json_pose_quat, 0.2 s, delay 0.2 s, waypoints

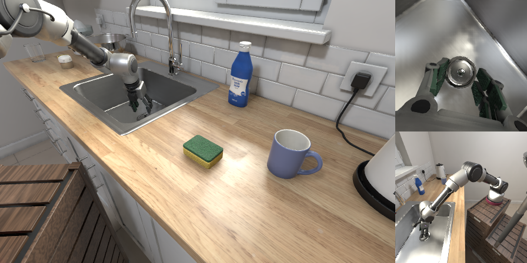R 486 662 809, 6 34 -94, 98 -21 -1, 59. Camera 708 -200 1297, 4 80 -60, 100 -5 0
{"arm": {"position": [0.486, 0.662, 0.809], "rotation": [0.114, -0.767, -0.618, -0.134], "gripper": 0.059}}

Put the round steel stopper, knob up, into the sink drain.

{"arm": {"position": [0.457, 0.614, 0.892], "rotation": [0.110, -0.766, -0.619, -0.135], "gripper": 0.069}}
